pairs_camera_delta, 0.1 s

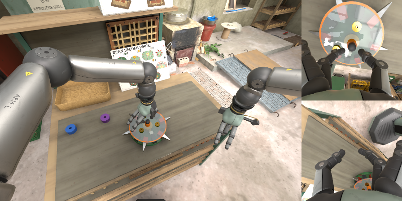R 357 137 666, 0 67 74, -43 67 -61, 34, tips 0 -27 145, 23 102 129, 0 25 147, -23 101 131. L -17 99 724, 0 66 75, 85 -40 35, 33, tips 0 26 145, 23 -102 129, 0 -25 147, -23 -102 129. Base. Head 0 48. Camera 729, 0 -67 -75

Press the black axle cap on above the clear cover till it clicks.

R: position x=+0 y=+0 z=+0 grip=+1 thumb thumb_x=+0 thumb_y=+0 thumb_z=+0 index index_x=+0 index_y=+1 index_z=+0 middle middle_x=+0 middle_y=+0 middle_z=-1 ring ring_x=+0 ring_y=+2 ring_z=-2 | L: position x=-1 y=+9 z=+11 grip=-3 thumb thumb_x=+0 thumb_y=-2 thumb_z=+0 index index_x=+0 index_y=+0 index_z=+0 middle middle_x=+0 middle_y=+2 middle_z=+0 ring ring_x=+0 ring_y=+0 ring_z=+0 | base forward=+0 left=+0 turn_left=+0.0
